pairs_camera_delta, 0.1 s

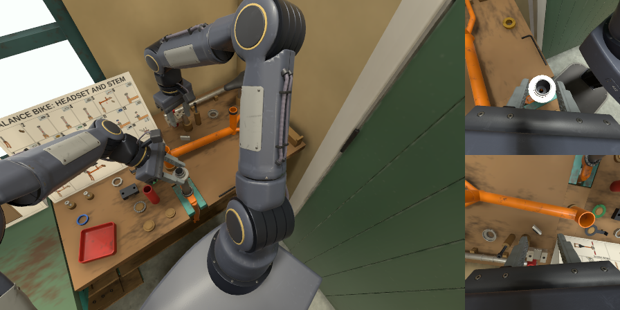R -174 -125 742, 0 55 84, -65 63 -42, 51. L -154 53 649, 61 40 68, 8 83 -55, 47. Base. Camera 1512, 0 -55 -84

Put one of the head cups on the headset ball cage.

R: position x=+0 y=+0 z=+0 | L: position x=+0 y=+19 z=+30 rotation rx=+0.4 ry=+0.0 rz=+0.0 grip=-12 | base forward=+0 left=+0 turn_left=+0.0
